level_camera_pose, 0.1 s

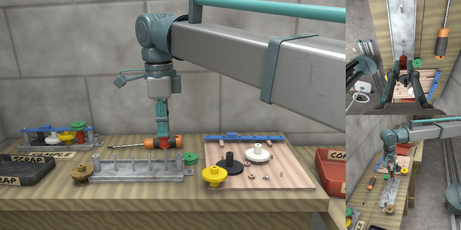R -36 265 623, 0 100 0, 6 0 100, 16. Base. Camera 381, -2 35 94, 100 5 0
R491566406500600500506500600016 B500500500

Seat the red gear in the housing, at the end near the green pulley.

R491567406501600500506500600009
